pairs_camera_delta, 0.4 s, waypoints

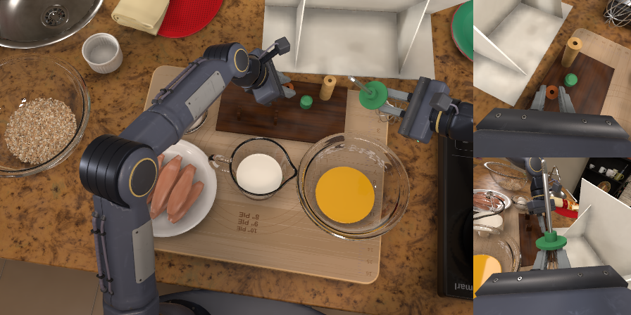R 275 -118 916, -74 -32 59, 35 -93 -7, 17. L 114 -161 1056, 60 9 79, 29 90 -32, 24. Base. Camera 1914, -2 -33 -94

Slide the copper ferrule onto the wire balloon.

R: position x=+0 y=+0 z=-1 grip=-17 | L: position x=-4 y=-13 z=-116 rotation rx=+2.8 ry=+13.0 rz=-2.6 grip=-24
